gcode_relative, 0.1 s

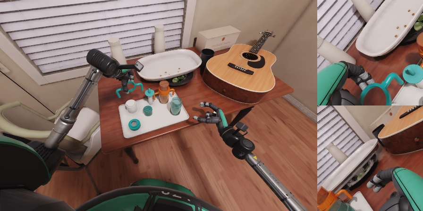R 482 -95 839, 33 91 -24, 94 -34 0, 73, tips 15 3 125, 24 90 126, 6 91 125, -10 40 66, -21 39 60. L 498 248 927, 1 0 -100, -99 -14 -1, 57, tips 15 -9 125, 24 -81 126, 6 -81 125, -10 -41 57, -21 -40 52. Base. Head 12 48. Camera 112 17 1331, 59 14 -80, 21 -98 -2

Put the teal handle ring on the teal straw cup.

T1 G91 G1 X0.0 Y0.0 Z0.0 A0.0 B0.0 C0.0 S73.0
T2 G91 G1 X2.9 Y-22.4 Z2.8 A-0.1 B0.1 C4.1 S42.2
T2 M100 (ring) -0.9 -0.8 -0.7
